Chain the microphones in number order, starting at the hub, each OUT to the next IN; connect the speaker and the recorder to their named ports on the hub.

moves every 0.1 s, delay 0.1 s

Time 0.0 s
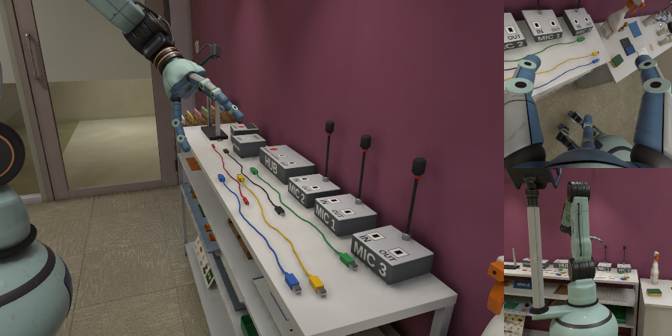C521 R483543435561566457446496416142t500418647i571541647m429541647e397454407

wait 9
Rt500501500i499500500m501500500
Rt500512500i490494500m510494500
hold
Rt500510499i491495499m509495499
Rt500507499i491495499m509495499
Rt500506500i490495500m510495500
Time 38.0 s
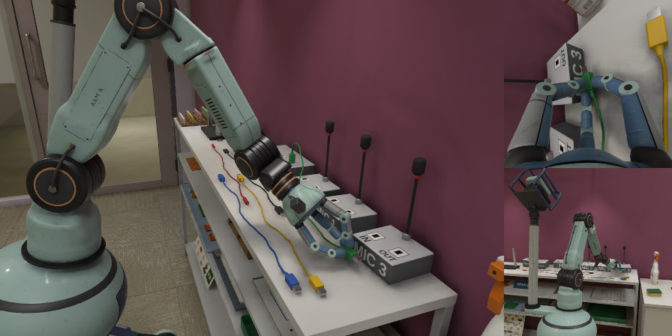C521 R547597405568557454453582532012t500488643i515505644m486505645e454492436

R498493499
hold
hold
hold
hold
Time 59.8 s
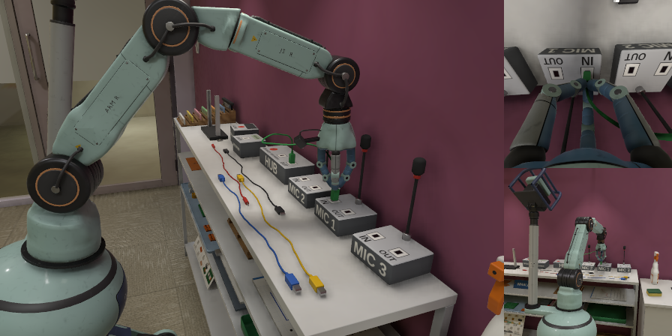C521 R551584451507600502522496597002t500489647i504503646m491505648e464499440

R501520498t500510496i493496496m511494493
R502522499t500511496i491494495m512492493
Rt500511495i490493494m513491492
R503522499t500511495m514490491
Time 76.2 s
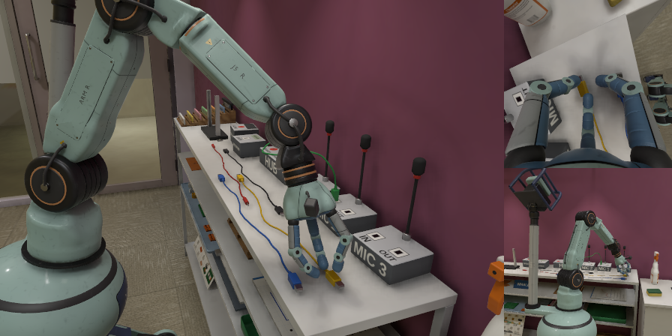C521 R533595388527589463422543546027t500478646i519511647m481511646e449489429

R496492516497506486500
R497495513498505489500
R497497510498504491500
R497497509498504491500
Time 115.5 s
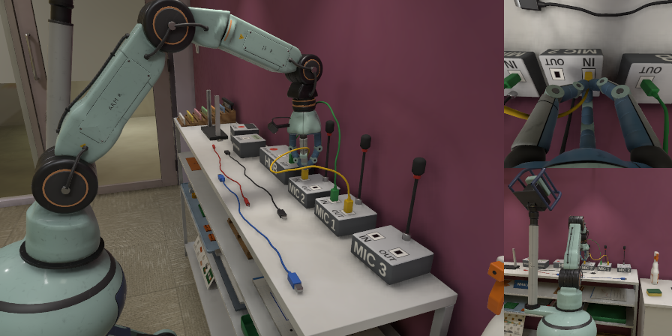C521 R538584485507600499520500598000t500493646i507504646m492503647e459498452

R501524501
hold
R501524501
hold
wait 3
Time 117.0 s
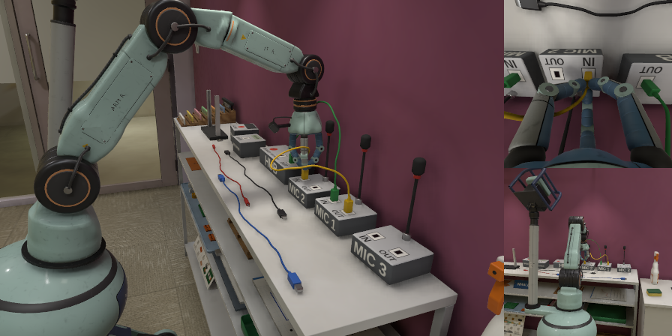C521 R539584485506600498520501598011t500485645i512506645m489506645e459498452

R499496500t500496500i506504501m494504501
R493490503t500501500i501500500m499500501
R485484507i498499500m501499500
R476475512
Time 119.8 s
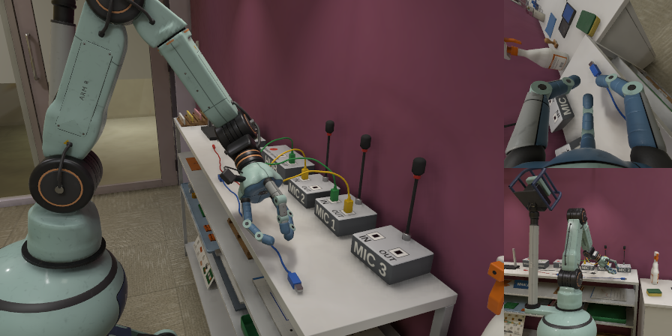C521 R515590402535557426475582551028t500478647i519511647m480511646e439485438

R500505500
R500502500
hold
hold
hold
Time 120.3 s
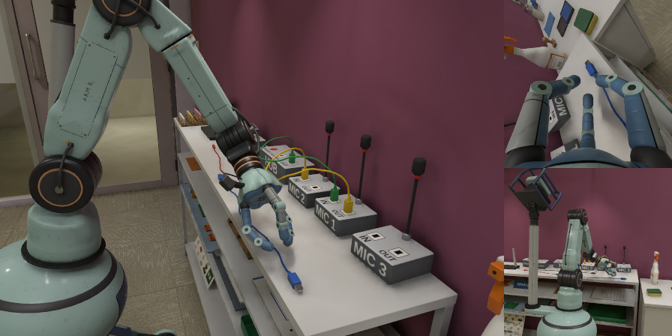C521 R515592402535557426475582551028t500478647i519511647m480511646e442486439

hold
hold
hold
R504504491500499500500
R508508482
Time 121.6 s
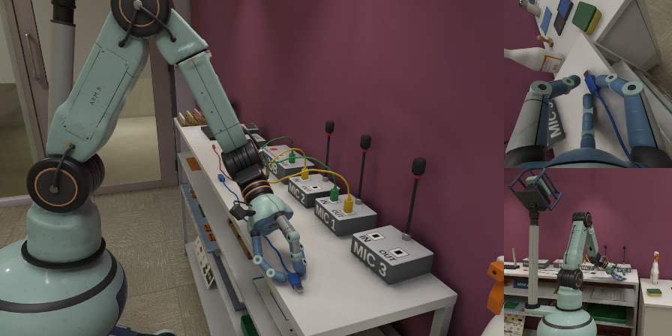C521 R520602390537557427473582551028t500478647i519511647m480511646e452491437

hold
Rt500506500i495497500m505498500
R500501500t500503500i498499500m502499500
Rt500505498i494496497m506497498
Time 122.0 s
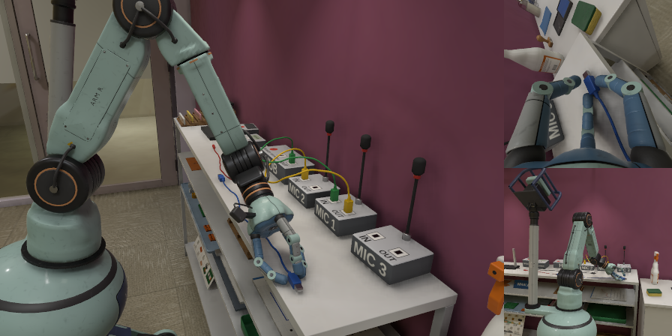C521 R520602390537557427473582551023t500481647i517510647m482510646e453491437

Rt500508497i489494495m510494496
Rt500508497i489494495m511494495
Rt500506498
hold
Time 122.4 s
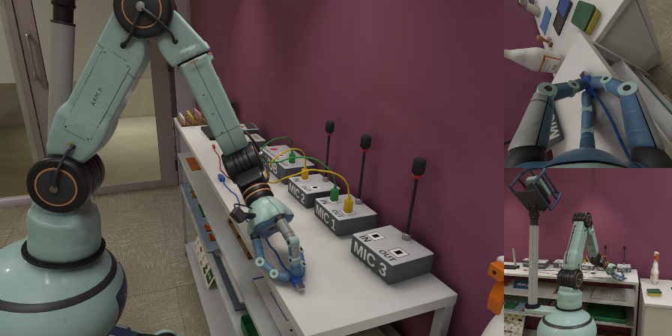C521 R520602390537557427473582551011t500489644i514505645m486506645e453492437

hold
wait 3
R500501500
hold
R500501500
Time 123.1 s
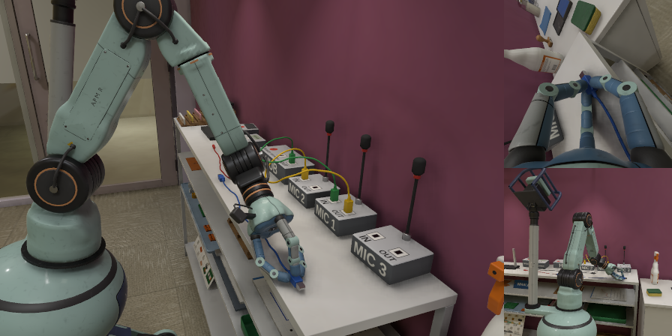C521 R520602390537557427473582551010t500490643i514504645m486505645e453492437

hold
hold
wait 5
R500496500
R500492500
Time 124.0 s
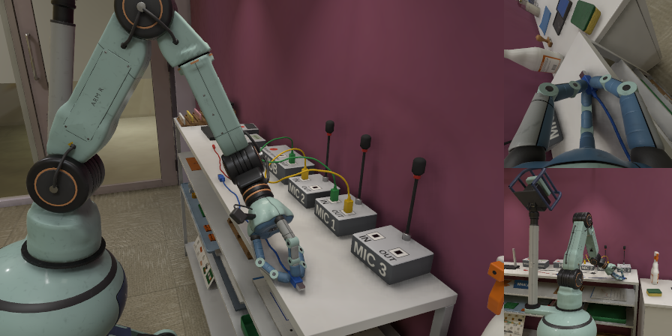C521 R520602390537557427473582551010t500490643i514504645m486505645e453492437

R500488500
R501486500
R501486500
R500488500
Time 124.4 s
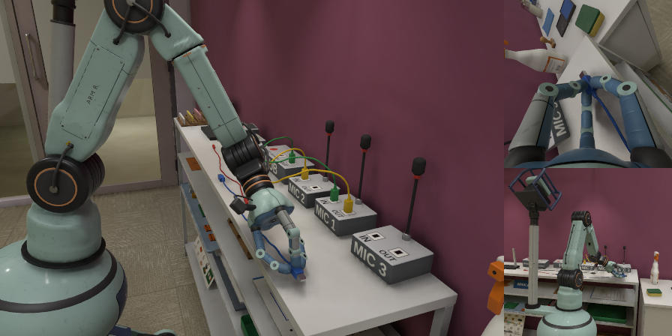C521 R520597390537557427473582551010t500490643i514504645m486505645e449489436

R500493500
hold
R500500500
hold
R499499502t500501499i489497495m511497495
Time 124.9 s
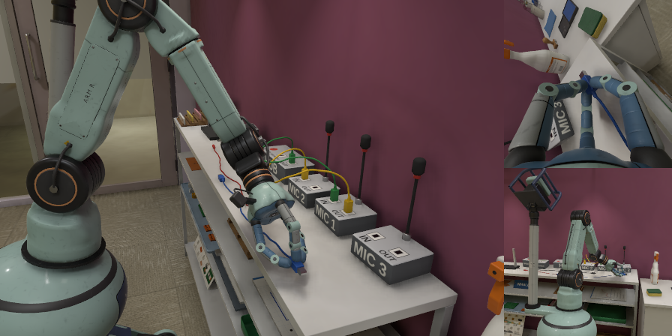C521 R520595390537557427473582551010t500490643i514504645m486505645e446488436

R495496510502501501500t500504498i486496493m513495493
R489493521504503503500i486496493m514495493
R483490532506504506500
R479488539509504508500
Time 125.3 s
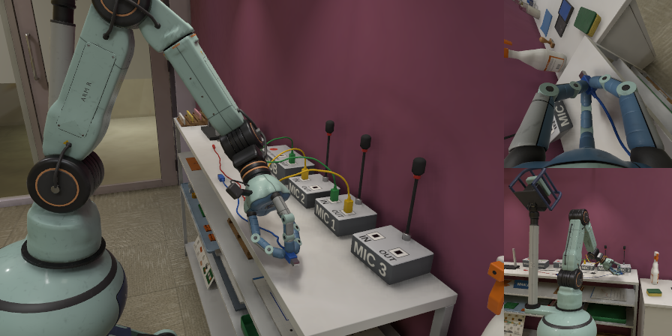C521 R517593397533561428472579555008t500492642i513503644m486504644e443487437

R477486542512505508500
R477486542514505509500
R479487540516504509500
R480488538517503509500
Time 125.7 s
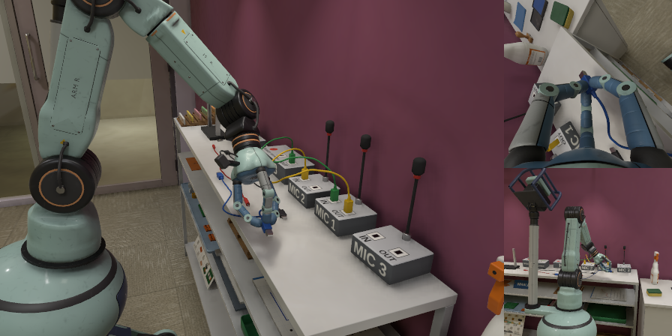C521 R507587415521577439468564570008t500492642i513503644m486504644e432482437

R483488536517503508500
R487489535517503508500
R495490535518502508500i486497493m514497494
R503491534518502507500
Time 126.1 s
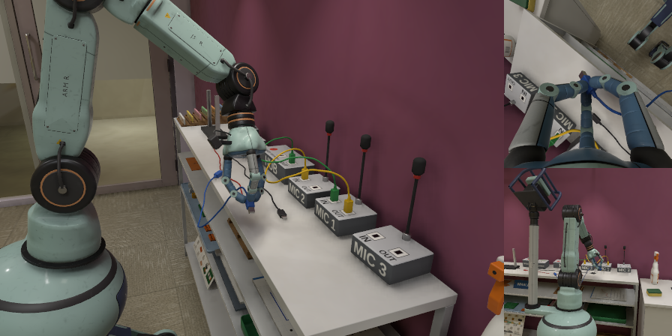C521 R500583431510591460465541584008t500492642i513503644m486504644e424480435

R512493531518502506500m514497493
R519495528518503506500
R525497524519504506500
R527498519518503504500t500504498i485496493m515495493
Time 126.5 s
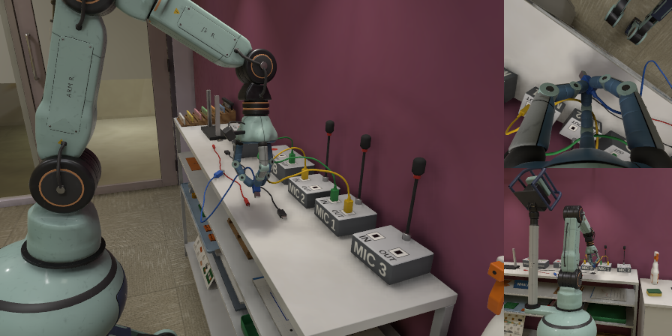C521 R506580445500599485466514593008t500492642i513503644m486505645e428481436

R528499517518503503500
R528499517519503503500
R529499517519502502500i484495492
R528500516519501501500t500504498
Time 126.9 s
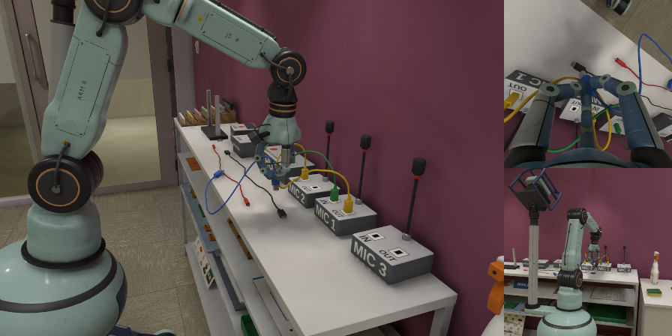C521 R518579454495599513470486594007t500492642i513503645m487504645e439485437

R526500516518501500500m515495492
R526500515518501499500
R526501515519500499500
R526501514518500498500
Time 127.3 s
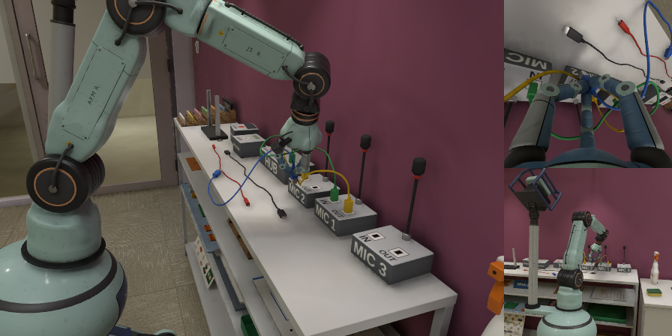C521 R530579462495592539470461587007t500492642i513503645m487505645e450490436

R524501513514500498500
R521502511510500498500
R518504509506500499500
R515504506
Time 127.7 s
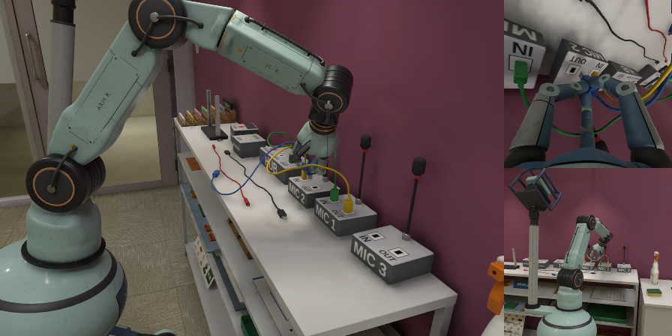C521 R540580467497583556469446578007t500492642i513502645m487504645e460496434

R510503504
R504501502
hold
R500500500
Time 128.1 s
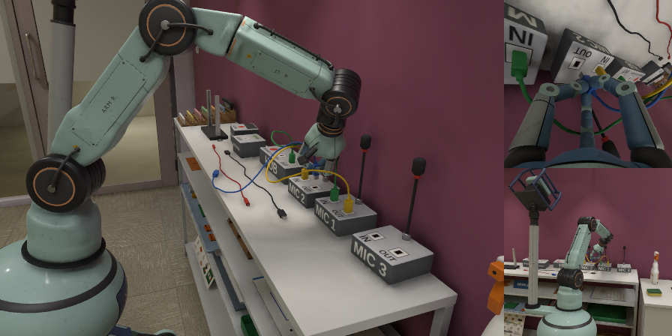C521 R543580469497582557469445578007t500492642i513502645m487504645e464499435

hold
hold
hold
hold
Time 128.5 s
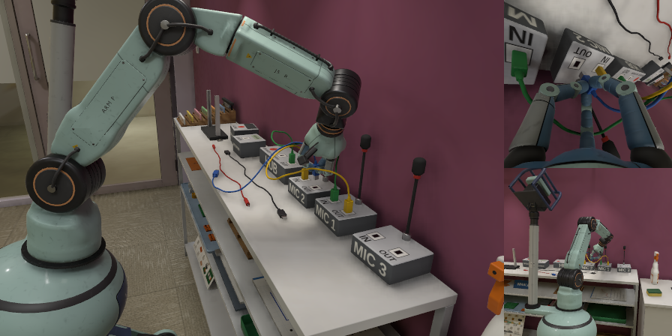C521 R543580469497582557469445578007t500492642i513502645m487504645e464499435

hold
R501504498500501504500
R502508497500503508500
R502510498500502507500
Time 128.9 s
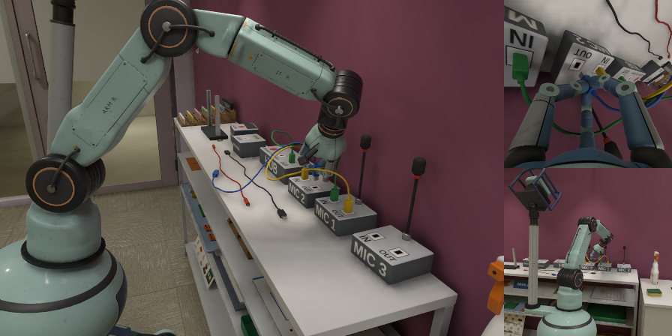C521 R543582468494582557472444578007t500492642i513502645m487504645e465500434

R501507499500501503500
R500504500
R500502500500500501500
hold
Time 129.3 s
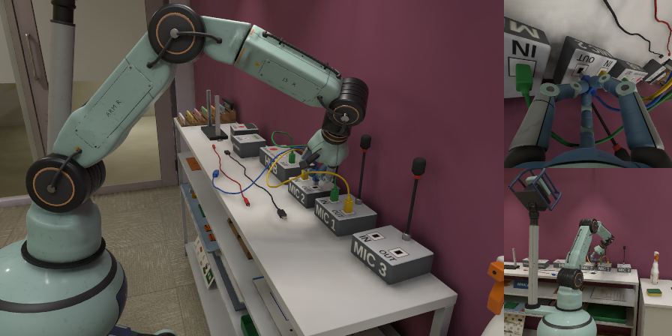C521 R544584468491582557476443579007t500492642i513502645m487504645e468503434

hold
hold
hold
hold
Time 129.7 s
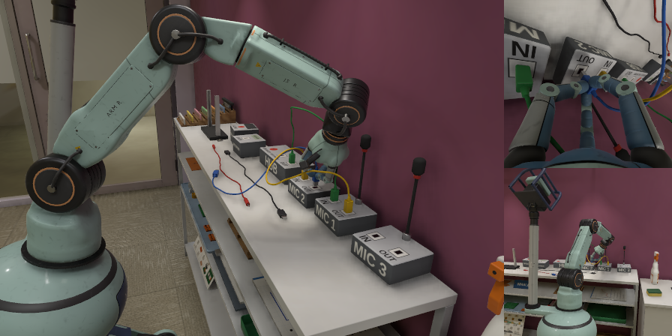C521 R544584468491582557476443579007t500492642i513502645m487504645e468503434

hold
hold
R500501500
R500503500
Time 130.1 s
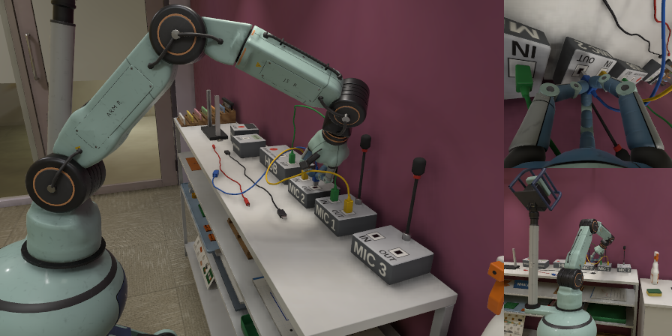C521 R544584468491582557476443579007t500492642i513502645m487504645e468503434

R499504500
R499505500
R500505500
R500505500
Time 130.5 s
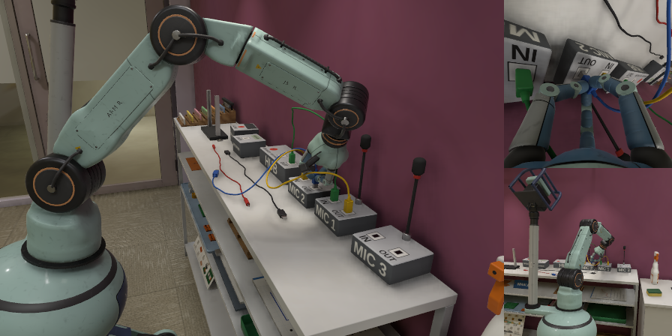C521 R544586468491582557476443578007t500493642i513502645m487505645e469503434

R500505500
R500506500
hold
R500504501
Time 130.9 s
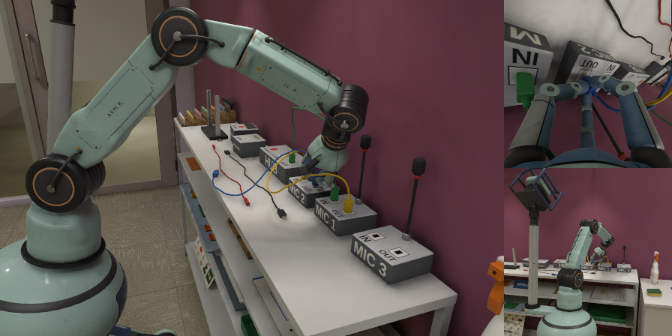C521 R544588468491582557476443578007t500493642i513503645m487505645e469504434

Rt500503499
hold
hold
R500501500t500500501i487498495m511496495
R500500500t500499501i492499497m507497497
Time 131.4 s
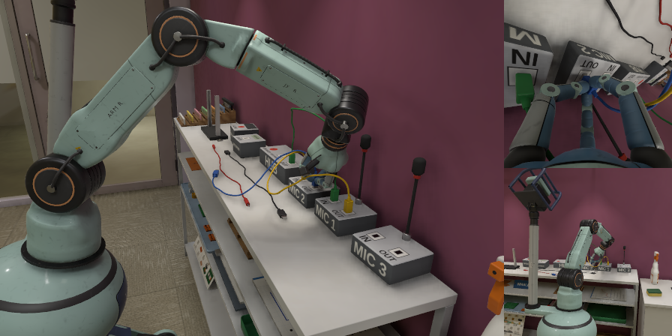C521 R544588468491582557476443578007t500493642i513503645m487505645e469504434

Rt500500499i497500499m503499499
R500500501t500500499i500500499m499500500
Rt500497500i502501500m498502500
Rt500495501i504502500m496502500
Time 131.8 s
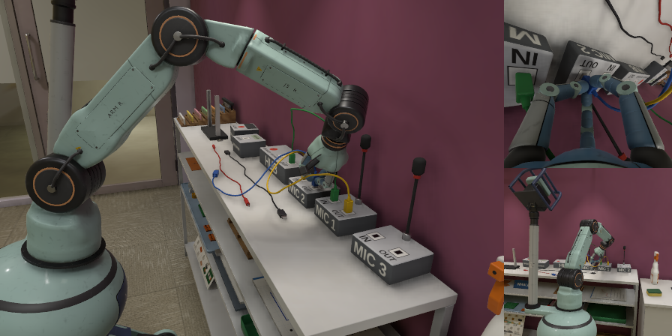C521 R544588468491582557476443578010t500492642i515503645m485506645e469504434

R500499500i503502500
R500498500499501500500t500496500i502502500m498501500
R500497500495504500500t500494502i501504501m499502501
R500496502491508500500t500493503i501505501m499503501
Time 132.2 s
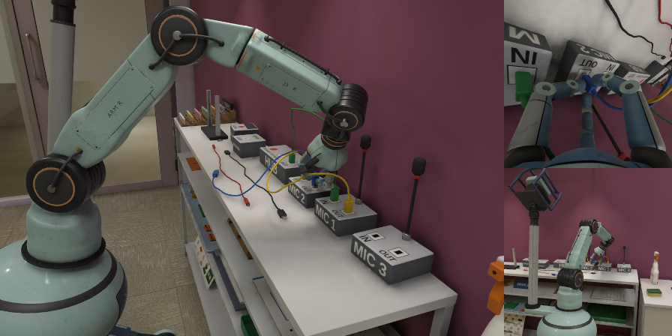C521 R544587468491583556477444580018t500487643i518505645m482508645e469503434

R499495503488510500500t500494503
R499495503487510500500t500496502
R499495502487510501500i500502500
R499495502487511501500t500498500i500501500
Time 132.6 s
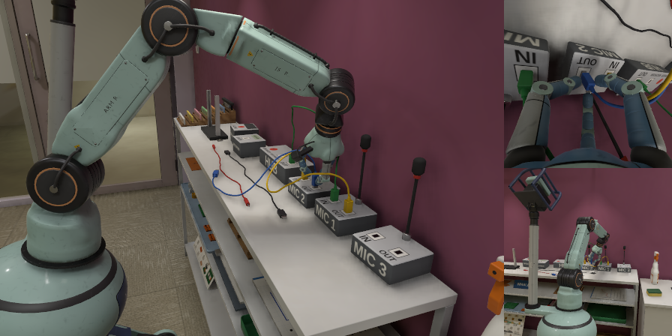C521 R544585469498591541490459591025t500480646i519510646m482510646e464499437

R499495503486511500500
R499495503486511500500t500499500
R500495503487511500500
R500495503487511500500
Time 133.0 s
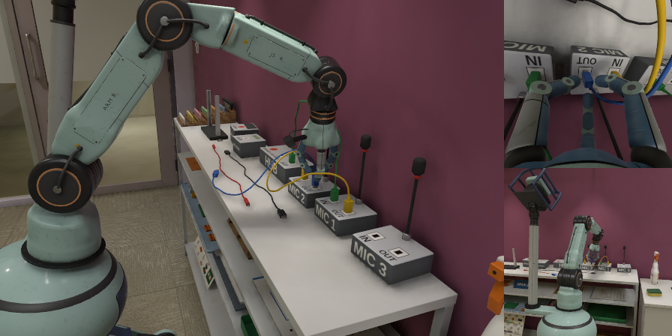C521 R543583469503598522506478597026t500478646i519510646m482510646e460497441

R500496503489509500500
R500497503491507500500
R499498501494505501500m499501500
hold
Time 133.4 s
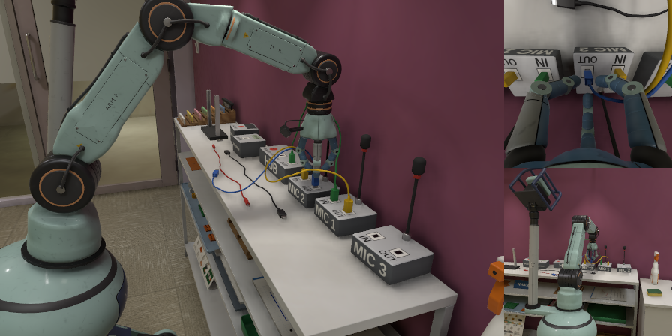C521 R543582470504600506519493598027t500478646i519510646m482510646e459497445

R500500500
hold
hold
hold
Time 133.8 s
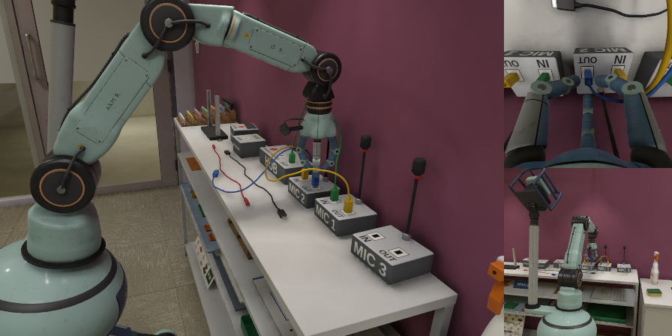C521 R543582470504600505520494598027t500478646i519510646m481511646e460497445

hold
R500501501t500505500i496498500m504498500
hold
Rt500505500i496498500
Rt500505500i496498500m504498500
